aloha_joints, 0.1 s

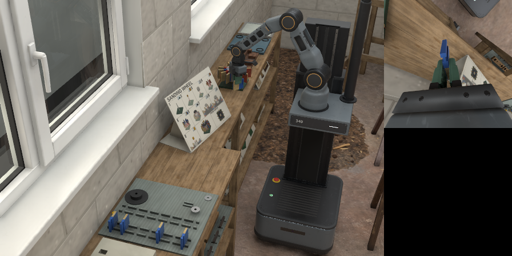R joints 99 25 109 0 46 -57, -6 -428 165, 0 0 -100, 67 74 0, 10. Torso joints 489. Base. Camera 2469 165 1437, -80 -28 -53, -33 94 0
[1.723, 0.441, 1.900, -0.001, 0.802, -0.989, 0.10, 0.489, 0.000, 0.000, 0.000]

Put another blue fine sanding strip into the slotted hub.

[1.860, 0.488, 1.791, -0.010, 0.857, -1.575, 0.00, 0.489, 0.000, 0.000, -0.001]
